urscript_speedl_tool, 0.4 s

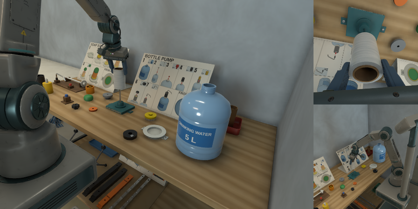R -173 228 859, 10 94 31, -96 0 29, 57. Base. Camera 429, 2 42 91, 100 -5 0

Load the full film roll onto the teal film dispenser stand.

speedl(in_tool([0.050, -0.001, 0.140, 0.00, 0.00, 0.00]), a=5)
rq_move(135)
set_base([0.000, 0.000, 0.000])
